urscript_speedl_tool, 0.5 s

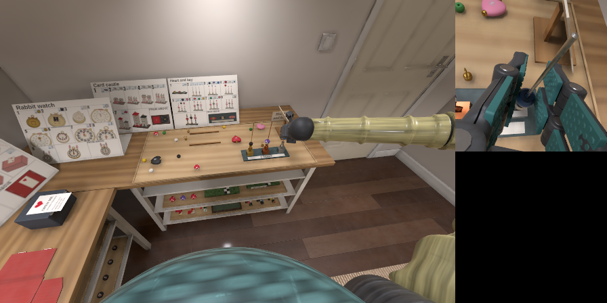R 285 512 638, 10 67 73, 99 -1 -13, 20. Base. Head -7 45. Camera 652, 0 71 71, 100 0 0

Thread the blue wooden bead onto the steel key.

speedl(in_tool([-0.025, 0.000, 0.024, 0.00, 0.00, 0.00]), a=5)
rq_move(169)
set_base([0.000, 0.000, 0.000])
set_head([0.00, 0.00])
